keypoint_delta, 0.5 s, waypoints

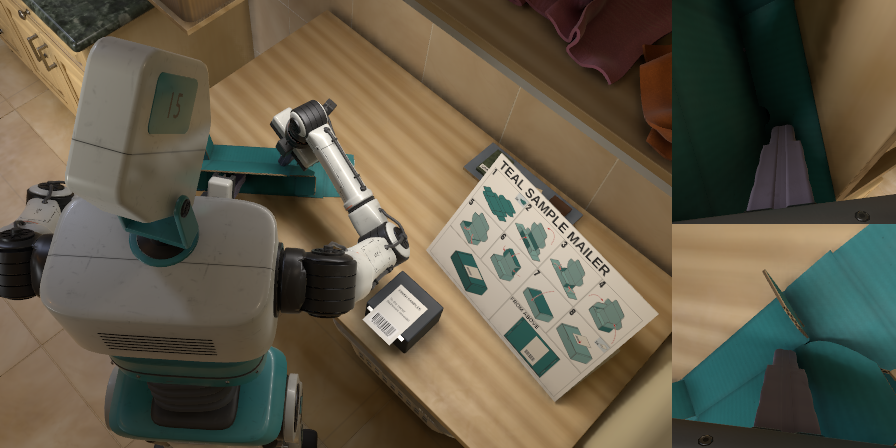R -91 1384 951, -23 94 25, 60 34 -73, 0. L -197 1399 909, 18 53 83, -11 85 -52, 0. Base. Camera 1430, 2 87 49, 100 -2 0

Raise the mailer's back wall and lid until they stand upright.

R494519497495501497500503490 L500505501500510491502503497 B500500500
